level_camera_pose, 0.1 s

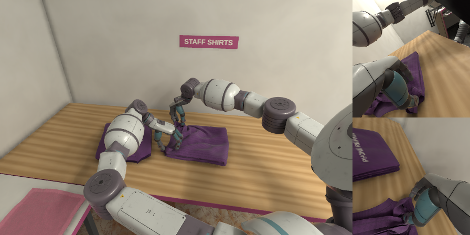R 3 716 1083, 9 99 -14, -58 16 80, 50, tips 21 23 153, 29 93 155, 6 93 155. L -44 717 853, 17 99 -1, -99 17 1, 50, tips 22 -23 153, 30 -93 154, 6 -93 154. Base. Camera 1573, -1 54 84, 100 2 0
R501679521509599486442516580050t500500500i500500500m500500500 L489679463517599499401517501050t500500500i500500500m500500500 B500500500

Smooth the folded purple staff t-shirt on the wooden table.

R501676521508599488441515580051t500499500i500501500 L489676463516599500401516497051t500501500i500499500
